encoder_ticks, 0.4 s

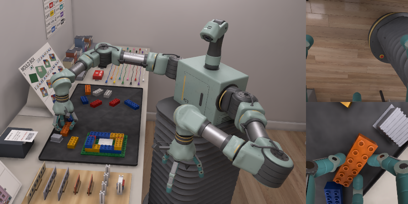R joints 99 45 -114 75 -105 89 -144, 574 -360 27, 0 0 -100, 82 -58 0, 38, tips 0 -29 147, 22 14 145, -21 14 146. L joints 92 58 -78 130 -124 124 -60, 373 257 133, 0 0 -100, 0 -100 0, 142, tips 0 82 147, 71 -41 147, -71 -41 147. Torso joints 258. Base. Camera 926 828 843, -52 -71 -48, -83 55 8
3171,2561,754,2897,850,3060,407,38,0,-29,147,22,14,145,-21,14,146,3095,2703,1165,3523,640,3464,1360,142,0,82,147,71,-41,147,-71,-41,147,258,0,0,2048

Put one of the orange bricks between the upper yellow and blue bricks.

3181,2563,752,2902,850,3069,405,23,0,-19,144,19,8,143,-17,7,143,3095,2703,1165,3524,640,3464,1360,142,0,82,147,71,-41,147,-71,-41,147,258,0,0,2048
